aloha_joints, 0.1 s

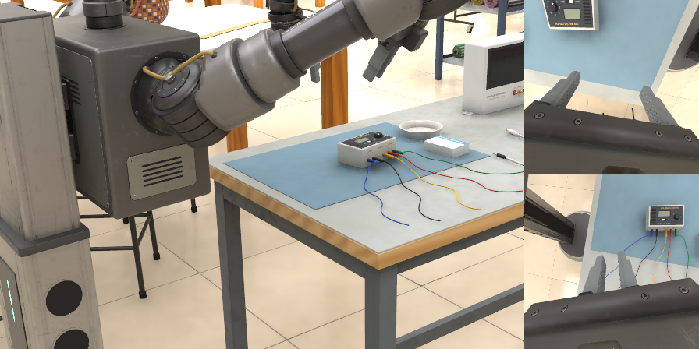R joints 131 44 -108 105 -64 52 -124, 460 -208 243, -16 49 -86, 94 34 2, 20. L joints 128 8 -105 106 -71 28 -87, 474 56 175, 11 1 -99, -99 9 -11, 95. Torso joints 634. Base. Camera -460 -1241 561, 51 79 -34, 83 -56 -5
[2.243, 0.144, -1.841, 1.857, -1.243, 0.480, -1.512, 0.86, 2.278, 0.772, -1.888, 1.841, -1.116, 0.903, -2.170, 0.18, 0.634, 0.000, 0.000, 0.000]

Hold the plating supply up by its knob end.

[2.255, 0.105, -1.900, 1.824, -1.188, 0.464, -1.338, 0.86, 2.225, 0.785, -1.880, 1.783, -1.100, 0.920, -2.076, 0.18, 0.634, 0.000, 0.000, 0.000]
